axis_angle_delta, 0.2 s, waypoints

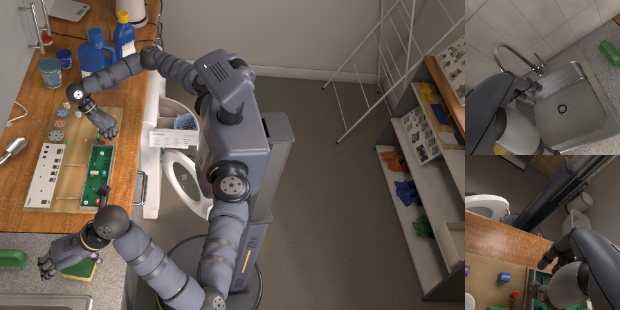R 436 -326 74, 1 1 -100, -90 43 0, 9, tips 15 29 124, 15 64 125, 6 43 74, -10 40 66, -21 39 59. L 489 387 402, 0 0 -100, -100 0 0, 96, tips 15 12 123, 21 -106 124, 4 -106 125, -13 -107 122, -28 -104 102. Base. Camera 323 920 1431, -21 -62 -76, -98 17 13

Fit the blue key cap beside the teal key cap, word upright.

right position: -0.3 -2.5 -0.6; rotation: -0.06 0.03 1.00 13.5; gripper: 0.9; thumb: 0.0 0.0 0.0; index: 0.0 0.1 0.0; middle: 0.0 0.0 0.0; ring: 0.0 0.0 -0.1; little: 0.1 0.0 -0.1
left position: 0.0 0.0 -0.1
base: 0.0 0.0 0.0
